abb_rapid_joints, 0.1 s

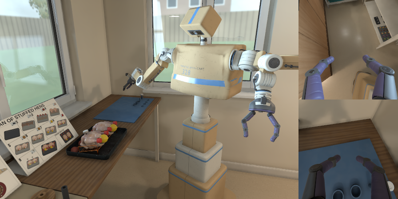R joints 21 35 112 85 23 -77 22, -20 -836 150, 15 -63 -76, -97 -23 0, 40, tips 0 -28 146, 0 28 147. L joints 121 83 -115 137 -80 -25 -110, 360 460 264, 52 18 -84, 33 -95 0, 75, tips 0 46 146, 0 -46 147. Torso joints 589. Base. Camera 1152 646 659, -67 -67 -32, -70 72 -3
T_ROB_R: MoveAbsJ [21.0,35.1,112.0,84.8,23.0,-77.0,22.1], vmax, fine, tool0;
T_ROB_R: g_MoveTo 39.6;
T_ROB_R: Set_thumb [0.0,-28.1,146.0];
T_ROB_R: Set_index [0.0,28.0,146.6];
T_ROB_L: MoveAbsJ [121.2,82.5,-115.5,136.6,-80.2,-25.3,-109.7], vmax, fine, tool0;
T_ROB_L: g_MoveTo 75.3;
T_ROB_L: Set_thumb [0.0,46.3,146.3];
T_ROB_L: Set_index [0.0,-45.7,146.7];
Set_torso [588.7];
Set_base [0.0,0.0,0.0];

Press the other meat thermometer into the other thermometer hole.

T_ROB_R: MoveAbsJ [21.0,35.1,112.1,84.8,23.0,-76.9,22.1], vmax, fine, tool0;
T_ROB_R: g_MoveTo 39.7;
T_ROB_R: Set_thumb [0.0,-28.2,146.0];
T_ROB_R: Set_index [0.0,28.2,146.6];
T_ROB_L: MoveAbsJ [121.2,82.6,-115.4,136.7,-80.3,-25.3,-109.6], vmax, fine, tool0;
T_ROB_L: g_MoveTo 75.6;
T_ROB_L: Set_index [0.0,-46.1,146.2];
Set_base [3.5,9.0,-5.9];
